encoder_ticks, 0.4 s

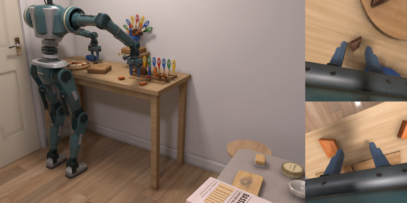R joints 71 105 -108 95 -87 54 -7, 219 -600 62, -1 1 -100, 9 100 1, 58. L joints 71 15 -95 78 -106 76 -108, 473 33 46, 0 -1 -100, -11 99 -1, 43. Torso joints 478. Base. Camera -1414 -1844 643, 78 52 -36, 56 -83 0
2856,3247,820,3130,1058,2663,1971,58,2852,2219,962,2933,841,2913,820,43,478,0,0,2048

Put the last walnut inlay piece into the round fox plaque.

2851,3179,788,2931,1182,2646,1799,58,2852,2220,962,2934,841,2913,820,43,478,0,0,2048
